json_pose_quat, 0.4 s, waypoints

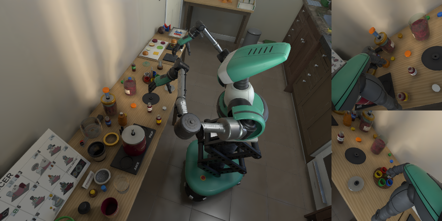R 400 -411 274, -1 5 -100, 96 27 0, 96, tips 15 -12 123, 24 105 124, 6 106 125, -10 40 66, -22 39 60. L 497 -19 251, 0 0 -100, -100 0 0, 96, tips 15 12 123, 21 -106 124, 4 -106 125, -13 -107 122, -28 -104 102. Base. Camera 401 794 996, 4 -66 -75, -99 -13 6
{"right": {"position": [0.400, -0.411, 0.274], "rotation": [0.017, -0.602, -0.798, -0.015], "gripper": 0.096, "thumb": [0.015, -0.012, 0.123], "index": [0.024, 0.105, 0.124], "middle": [0.006, 0.106, 0.125], "ring": [-0.010, 0.040, 0.066], "little": [-0.022, 0.039, 0.060]}, "left": {"position": [0.497, -0.019, 0.251], "rotation": [0.000, -0.707, 0.707, 0.000], "gripper": 0.096, "thumb": [0.015, 0.012, 0.123], "index": [0.021, -0.106, 0.124], "middle": [0.004, -0.106, 0.125], "ring": [-0.013, -0.107, 0.122], "little": [-0.028, -0.104, 0.102]}, "base": [0.000, 0.000, 0.000]}

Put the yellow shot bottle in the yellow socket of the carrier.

{"right": {"position": [0.424, -0.324, 0.278], "rotation": [0.017, -0.406, -0.913, -0.022], "middle": [0.005, 0.106, 0.125], "ring": [-0.010, 0.040, 0.067]}}
